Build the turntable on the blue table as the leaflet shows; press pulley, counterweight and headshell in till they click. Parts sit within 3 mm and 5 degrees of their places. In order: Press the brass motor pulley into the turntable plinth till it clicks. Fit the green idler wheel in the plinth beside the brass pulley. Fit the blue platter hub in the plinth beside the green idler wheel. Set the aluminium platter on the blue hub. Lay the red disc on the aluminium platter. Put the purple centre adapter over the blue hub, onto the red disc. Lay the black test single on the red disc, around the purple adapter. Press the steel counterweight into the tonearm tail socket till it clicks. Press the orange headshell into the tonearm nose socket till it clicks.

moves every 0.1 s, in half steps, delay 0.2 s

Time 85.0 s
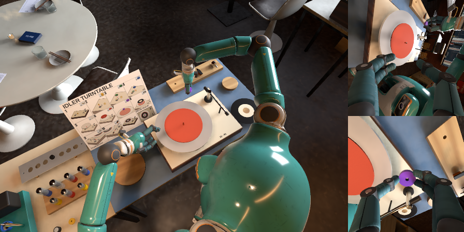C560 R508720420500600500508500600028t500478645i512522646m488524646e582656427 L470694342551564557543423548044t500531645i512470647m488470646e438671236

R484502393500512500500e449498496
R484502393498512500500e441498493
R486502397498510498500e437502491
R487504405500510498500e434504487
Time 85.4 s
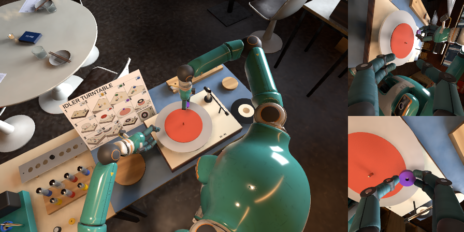C560 R504721396500600500516500599028t500478645i512522646m488524646e573656427 L470694342551564557543424548044t500531645i512470647m488470646e438671236

R489502425500510500500
R492500447
R497502472
R499500492498502500500
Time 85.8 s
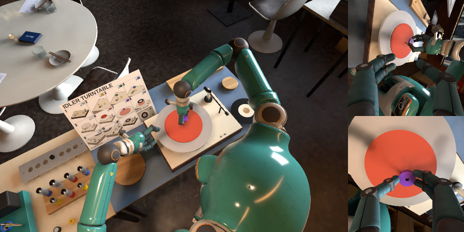C560 R501721377500600500523500597028t500478645i512522646m488524646e560656425 L470693342551564557543424548044t500531645i512470647m488470646e438671236

hold
R500500502500500500500
R500502500
R500508500
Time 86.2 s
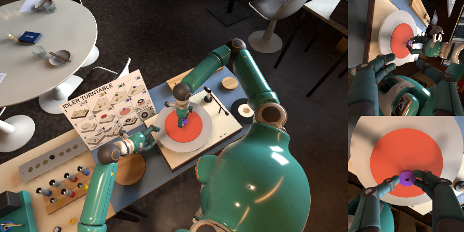C560 R501722375500600499524501597028t500478645i512522646m488524646e557657424 L470694342551564557543424548044t500531645i512470647m488470646e438671236

R502512500
R502514500
R500516500
R500516500
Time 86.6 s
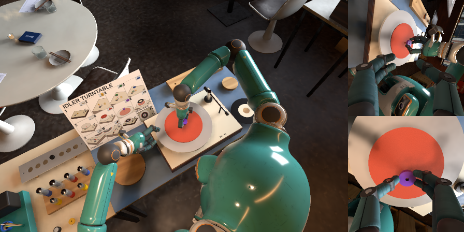C560 R501723375500600500524500597028t500478645i512522646m488524646e557658424 L470694342551564557543424548044t500531645i512470647m488470646e438671236

R500514500
R500522502
R500524502
R502516502
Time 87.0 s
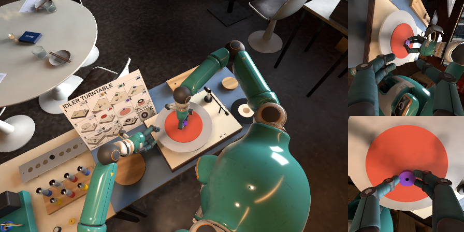C560 R501727375500600500524500597028t500478645i512522646m488524646e557659424 L470694342551564557543423548044t500531645i512470647m488470646e438671236

hold
hold
hold
Rt500518493i500486496m500484495
Rt500506498i500495499m500494499
